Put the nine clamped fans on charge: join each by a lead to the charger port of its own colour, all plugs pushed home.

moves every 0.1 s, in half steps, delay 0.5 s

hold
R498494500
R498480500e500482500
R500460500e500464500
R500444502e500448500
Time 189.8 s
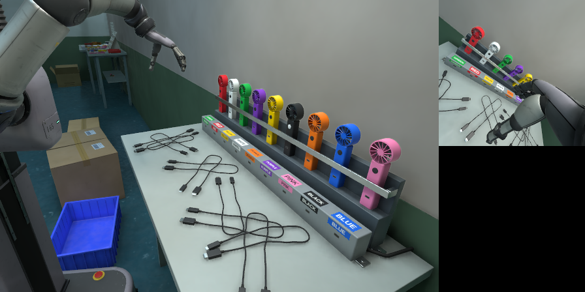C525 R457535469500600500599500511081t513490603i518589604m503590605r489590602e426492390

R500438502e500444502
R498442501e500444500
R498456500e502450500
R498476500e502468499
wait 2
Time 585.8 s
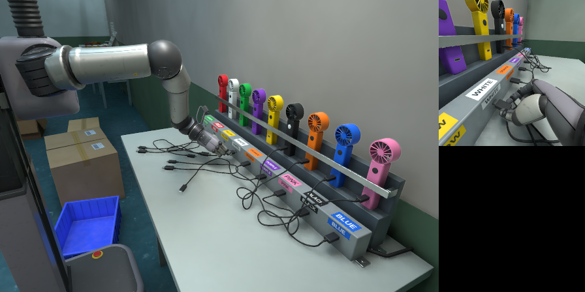C525 R507606463567568531543499410006t513527604i513553606m506538553r492537547e464522424

hold
R499496502
R502496501
R503496500501498498500
R506496499
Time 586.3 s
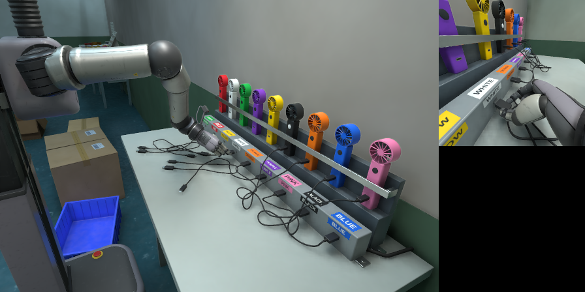C525 R506606464567568531543499410006t514527604i513553606m506538553r492537547e464523424

R506496502500500500500t500510497i502489497
R506496505499504504500t500512496i502487496
R506498505t501514495i502486495
R506498505502500501500t502516495i503484494
Rt502517494i503482493
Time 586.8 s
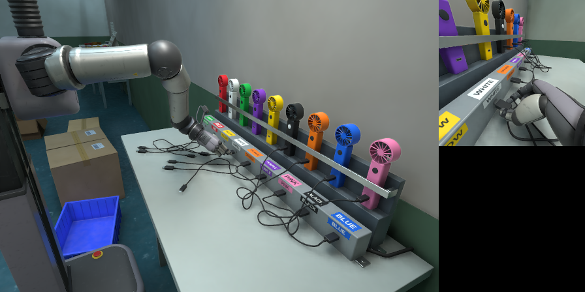C525 R507606463567567532544499410006t513527604i513553606m506538553r492537547e464522424

Rt502518494
R505500504i503482493
Rm500500499
hold
hold
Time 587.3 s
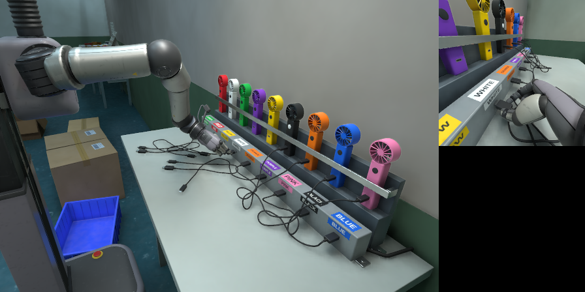C525 R507606464566568531543500410005t513527604i513552605m506538553r492537547e464522423

R505500504500500497500t504525489i505475488
R506500505t504527487i505473487
hold
R508500506501500498500t504527487i505473487
R508500506
R510502507502498497500i505472486
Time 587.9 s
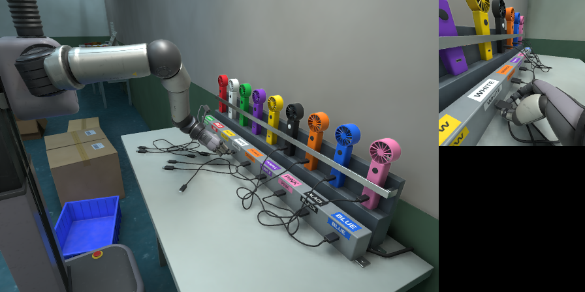C525 R507606464566568532543500410005t512528604i513552605m506538552r492537547e464522423

hold
R510502507
R511500508501500498500
R511500508
hold
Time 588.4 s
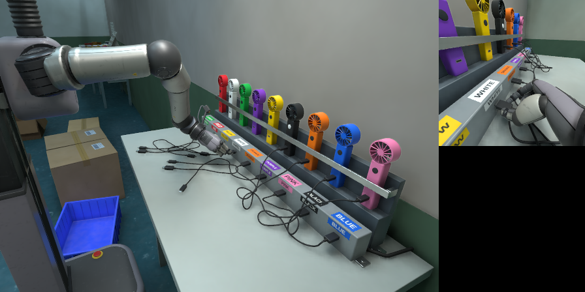C525 R508606464567567532543500410004t512528604i513552605m506538552r492537547e464523424

Rt507527487
hold
hold
R511502508
R511502508
